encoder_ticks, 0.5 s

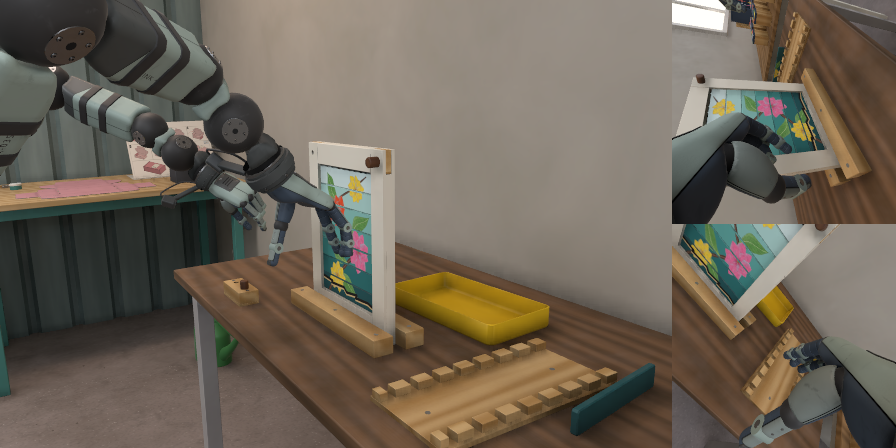R joints 151 43 41 118 54 -2 -22, 501 -233 220, 0 0 -100, 100 0 0, 81, tips 13 -10 103, 18 89 104, 3 90 105, -11 90 102. L joints 135 40 37 108 13 0 -100, 579 148 181, 53 10 -84, -33 94 -10, 18, tips 13 -18 105, 13 -60 106, 6 -36 62, -8 -34 55. Torso joints 595. Base. Camera 163 -909 422, 48 85 -21, 87 -50 -3
3768,2534,2516,3387,2663,2028,1796,81,13,-10,103,18,89,104,3,90,105,-11,90,102,3587,2499,2464,3282,2193,2052,914,18,13,-18,105,13,-60,106,6,-36,62,-8,-34,55,595,0,0,2048

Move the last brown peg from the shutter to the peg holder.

3767,2534,2516,3387,2662,2029,1796,81,13,-10,103,18,89,104,3,90,105,-11,90,102,3602,2408,2509,3349,2139,2276,821,18,12,-17,105,13,-60,106,6,-36,62,-8,-34,55,596,0,0,2048
